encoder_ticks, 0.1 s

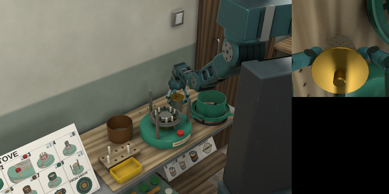R joints -1 40 42 -9 -42 -166, 649 -3 83, 0 0 -100, -99 15 0, 66, tips 0 -43 152, 35 20 152, -35 20 152. Torso joints 813. Base. Camera -668 501 1008, 82 -20 -54, -26 -97 -3
2039,2501,2523,1949,1567,157,66,0,-43,152,35,20,152,-35,20,152,813,0,0,2048

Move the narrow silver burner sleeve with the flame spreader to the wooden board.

2040,2509,2482,1949,1603,159,51,0,-36,150,22,11,149,-22,12,149,813,0,0,2048
